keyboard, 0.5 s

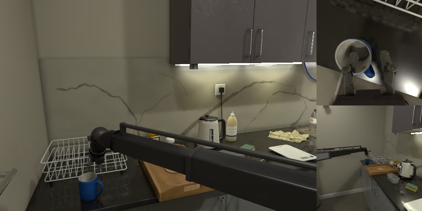R -292 456 861, -29 89 35, 78 1 63, 38. Camera 582, 0 20 98, 100 1 0

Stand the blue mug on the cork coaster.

> f39 x1
